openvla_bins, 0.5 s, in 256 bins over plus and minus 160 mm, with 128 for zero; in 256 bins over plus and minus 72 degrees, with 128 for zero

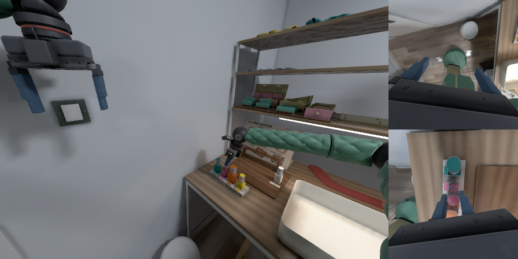R 209 205 806, -21 85 49, 59 -29 75, 28. L -269 -53 285, 0 94 35, 96 -9 26, 110. Base. Camera 615, 0 -94 -35

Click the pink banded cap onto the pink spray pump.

128 147 135 128 128 128 50 128 128 128 128 128 128 255 128 128 128
